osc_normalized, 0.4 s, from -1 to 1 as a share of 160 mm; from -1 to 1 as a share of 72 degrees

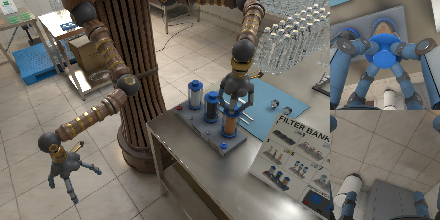R 625 -553 -7, 0 0 -100, 99 -17 0, 195, tips 0 -110 179, 109 0 179, 0 109 179, -109 0 179. L 773 215 219, 0 0 -100, 76 65 0, 36, tips 0 27 179, 29 0 179, 0 -28 179, -27 0 178. Base. Camera 1322 -324 924, -68 26 -69, 43 90 -8

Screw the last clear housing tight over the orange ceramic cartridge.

[0.000, 0.000, 0.000, 0.000, 0.000, 0.000, -1.00, 0.000, 0.000, 0.000, 0.000, 0.000, 0.000, 0.000, 0.000, 0.000, 0.000, 0.000, 0.000, -0.001, -0.002, -0.001, 0.001, 0.000, -0.578, 0.78, 0.000, 0.000, 0.000, 0.000, 0.000, 0.000, 0.000, 0.000, 0.000, 0.000, 0.000, 0.000, 0.000, 0.000, 0.000]
